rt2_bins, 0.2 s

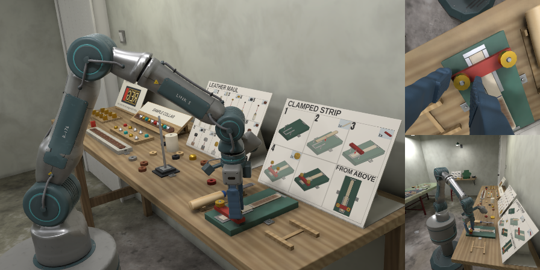R 391 -350 878, 8 6 -99, 82 56 10, 36. Camera -395 -1073 1434, 65 69 -30, 71 -70 -9

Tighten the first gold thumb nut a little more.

0 128 136 142 128 128 164 153
